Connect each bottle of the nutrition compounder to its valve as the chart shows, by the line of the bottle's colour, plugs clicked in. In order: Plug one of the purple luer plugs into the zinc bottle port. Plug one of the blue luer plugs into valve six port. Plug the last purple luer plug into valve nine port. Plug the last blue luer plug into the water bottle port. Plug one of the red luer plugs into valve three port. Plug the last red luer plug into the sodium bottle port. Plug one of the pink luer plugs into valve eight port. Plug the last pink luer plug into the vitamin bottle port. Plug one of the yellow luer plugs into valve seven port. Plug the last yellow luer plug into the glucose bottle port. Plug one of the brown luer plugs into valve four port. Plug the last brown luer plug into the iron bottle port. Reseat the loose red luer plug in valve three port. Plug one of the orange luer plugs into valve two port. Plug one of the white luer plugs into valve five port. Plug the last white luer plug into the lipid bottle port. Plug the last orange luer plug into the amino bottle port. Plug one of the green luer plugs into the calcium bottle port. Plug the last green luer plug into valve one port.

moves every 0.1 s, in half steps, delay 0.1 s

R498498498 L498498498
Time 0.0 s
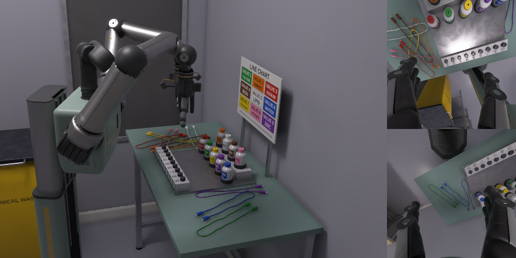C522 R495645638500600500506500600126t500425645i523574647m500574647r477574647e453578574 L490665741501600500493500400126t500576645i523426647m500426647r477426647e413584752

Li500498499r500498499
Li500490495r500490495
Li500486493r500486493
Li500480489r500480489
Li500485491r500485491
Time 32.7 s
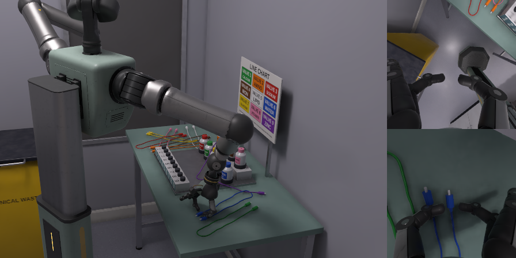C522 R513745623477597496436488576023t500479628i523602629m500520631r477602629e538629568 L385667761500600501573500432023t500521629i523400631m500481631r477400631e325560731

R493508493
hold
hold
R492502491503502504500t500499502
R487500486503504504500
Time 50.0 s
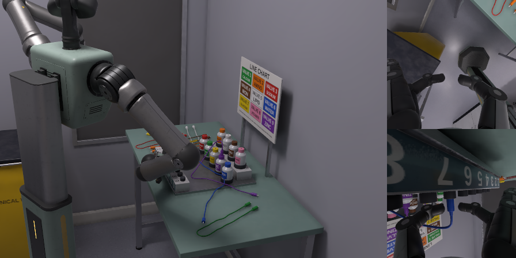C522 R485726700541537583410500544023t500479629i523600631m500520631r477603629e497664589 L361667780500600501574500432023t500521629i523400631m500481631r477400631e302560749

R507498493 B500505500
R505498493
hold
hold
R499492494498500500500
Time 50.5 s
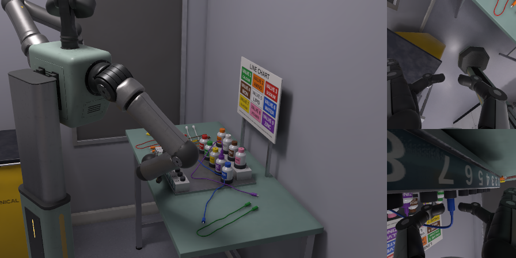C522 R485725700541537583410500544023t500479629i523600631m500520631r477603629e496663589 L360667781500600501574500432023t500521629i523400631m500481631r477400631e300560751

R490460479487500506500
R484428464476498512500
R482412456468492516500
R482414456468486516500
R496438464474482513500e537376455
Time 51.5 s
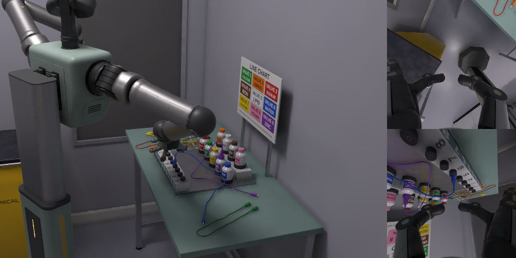C522 R484705688516570570403500522023t500479629i523600631m500520631r477603629e508624573 L360667781500600501574500432023t500521629i523400631m500481631r477400631e300560751

R580514472467456508500
R602520468461450507500
R616524469456446504500
R625526470457446497500
R627528472459448495500e542496610
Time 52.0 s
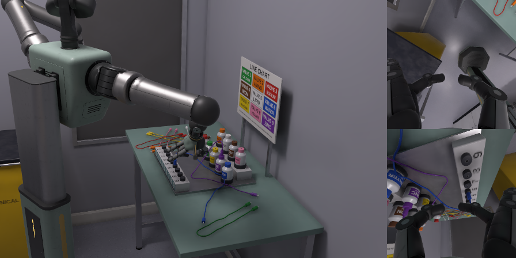C522 R510710679486590541403496475023t500479629i523600631m500520631r477603629e514618583 L360667781500600501574500432023t500521629i523400631m500481631r477400631e300560751

R623528472462450490500
R625528472463450486500
R621530471462450482500
R619530473466450480500
R617534473467448475500
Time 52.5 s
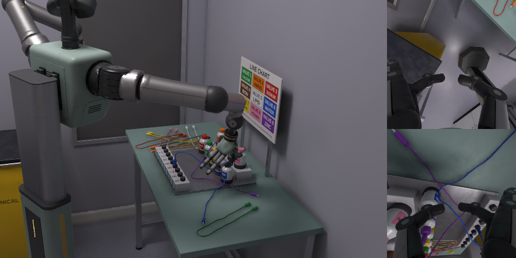C522 R540718671485599505421491439023t500479629i523600631m500520631r477603629e520617608 L360667781500600501574500432023t500521629i523400631m500481631r477400631e300560750

R607536475469450471500
R582536482477460474500
R555534488486472480500
R529522491492486489500
R510508496497496494500
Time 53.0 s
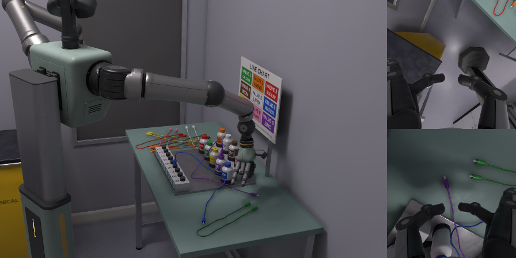C522 R567729665510597480450487414023t500479629i523600631m500520631r477603629e518622632 L360667781500600501574500432023t500521629i523400631m500481631r477400631e300560750

hold
hold
R498498498
hold
R505506493500496500500
R516524485500490500500
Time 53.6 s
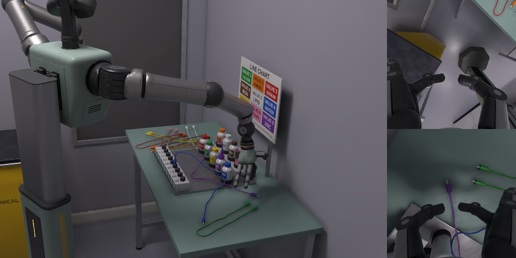C522 R568730665512597479451488414023t500479629i523600631m500520631r477603629e518622632 L360667781500600501574500432023t500521629i523400631m500481631r477400631e300560750

R521540480500486500500
R519550482500482500500
R514550487500484500500
R507540493
R500528498
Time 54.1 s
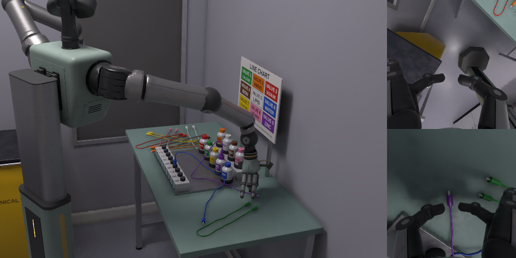C522 R572741662514597480462487408023t500479629i523600631m500520631r477603629e516629635 L360667781500600501574500432023t500521629i523400631m500481631r477400631e300560750

R498516498
R498506498
hold
hold
hold
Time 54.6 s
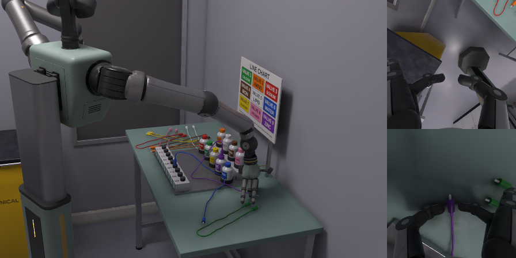C522 R573745662514597480462487408023t500479629i523600631m500520631r477603629e514633637 L360667781500600501574500432023t500521629i523400631m500481631r477400631e300560750

hold
hold
hold
R496498499
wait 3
R497498496500498500500
hold
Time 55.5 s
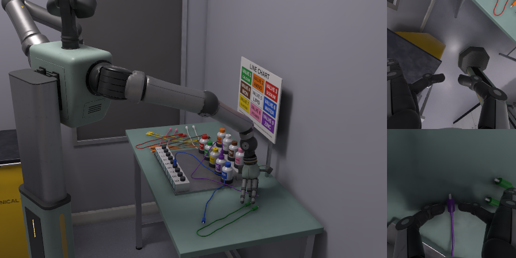C522 R572745662514597480462487408023t500479629i523600631m500520631r477603629e514633637 L360667781500600501574500432023t500521629i523400631m500481631r477400631e300560750

R499498496
hold
R498502498
R498504498
R497506496
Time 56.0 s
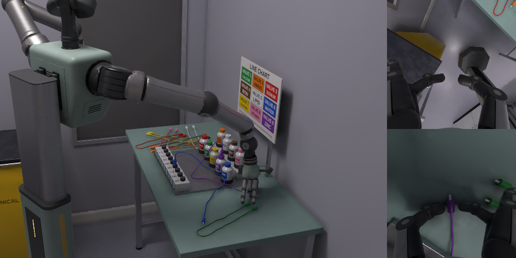C522 R573746662515597481463487408022t500479628i523600631m500520631r477603629e514633637 L360667781500600501574500432023t500521629i523400631m500481631r477400631e300560750

R498498498
hold
R497498496t500499501
hold
hold
